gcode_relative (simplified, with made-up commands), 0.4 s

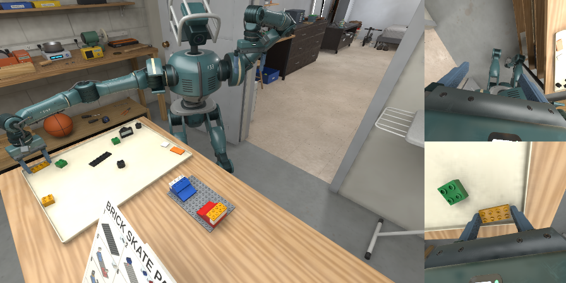R 348 -746 19, 0 -1 -100, 66 -75 1, 65. L 296 192 321, 0 0 -100, 0 -100 0, 110. Base. Camera 1160 -206 626, -77 20 -60, 26 97 0

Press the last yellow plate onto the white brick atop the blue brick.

T1 G91 G1 X0.0 Y0.1 Z3.9 A0.0 B0.0 C0.0 S53.2
